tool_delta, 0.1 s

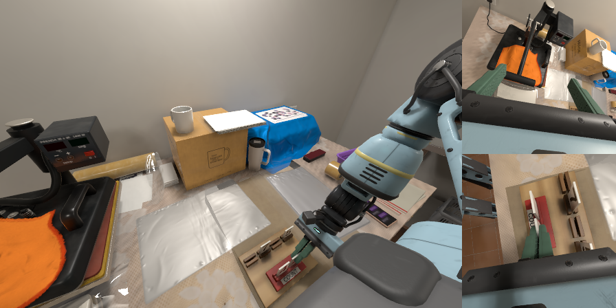R 193 500 207, -51 81 -29, -48 1 88, 3. L -472 -6 -55, -20 64 74, 86 -24 44, 110. Base. Head -29 34. Camera 574, 0 56 83, 100 0 0

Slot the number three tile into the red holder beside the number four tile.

R498500504500499500497 L500500500
